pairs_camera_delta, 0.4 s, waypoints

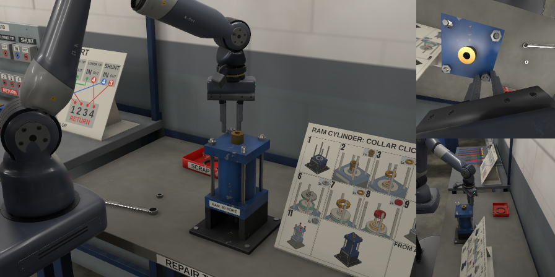R 56 -28 1223, 1 93 36, -100 -2 8, 24. Base. Camera 665, -2 -93 -36

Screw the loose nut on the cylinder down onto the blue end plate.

position x=+0 y=-1 z=+0 rotation rx=-0.7 ry=-46.6 rz=-18.2 | base forward=+0 left=+0 turn_left=+0.0
